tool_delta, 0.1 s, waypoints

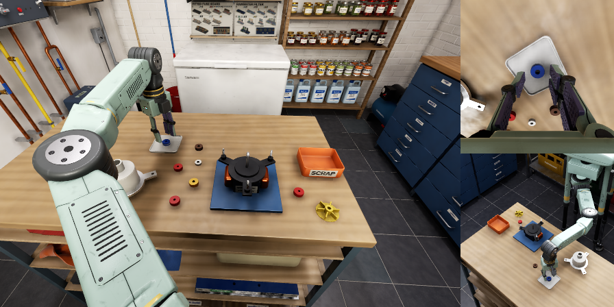R -234 424 605, 0 100 0, 55 0 84, 42. Base. Camera 474, 0 65 76, 100 0 0

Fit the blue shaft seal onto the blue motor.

R501501523500500500500 B501500500
